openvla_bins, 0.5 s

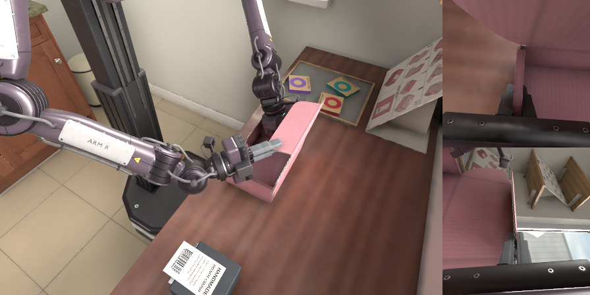R 129 -5 616, 94 -34 7, -21 -72 -66, 2. L 216 -23 873, 41 75 52, -53 66 -53, 9. Base. Camera 679, -1 -64 -77

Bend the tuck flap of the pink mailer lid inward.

124 121 124 151 99 151 1 128 128 128 128 128 128 19 128 128 128
